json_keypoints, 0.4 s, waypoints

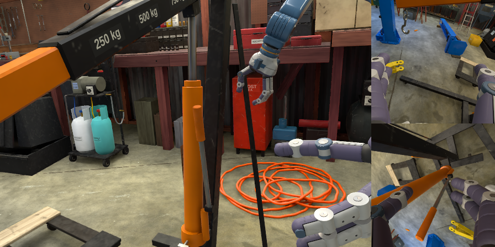R 479 -431 1026, 33 -30 -89, -56 70 -44, 59, tips 0 -41 145, 12 36 146, -12 36 146. L 627 231 1067, 93 -28 -24, -24 -96 17, 126, tips 0 75 145, 12 -74 147, -12 -74 147. Camera 769 520 1241, -7 -95 -29, -99 9 -7
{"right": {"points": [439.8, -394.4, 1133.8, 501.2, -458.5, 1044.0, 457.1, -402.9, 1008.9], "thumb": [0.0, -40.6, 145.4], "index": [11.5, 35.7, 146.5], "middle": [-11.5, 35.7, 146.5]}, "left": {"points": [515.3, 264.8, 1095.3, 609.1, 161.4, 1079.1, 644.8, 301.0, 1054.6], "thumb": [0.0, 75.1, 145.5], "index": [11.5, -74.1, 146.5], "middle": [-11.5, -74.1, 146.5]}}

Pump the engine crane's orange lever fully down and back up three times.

{"right": {"points": [444.3, -379.3, 1111.3, 532.9, -433.0, 1040.0, 479.1, -407.6, 993.8], "thumb": [0.0, -37.0, 145.2], "index": [11.5, 35.6, 146.2], "middle": [-11.5, 35.6, 146.2]}, "left": {"points": [515.2, 264.4, 1095.4, 609.0, 161.2, 1079.1, 644.7, 300.7, 1054.8]}}
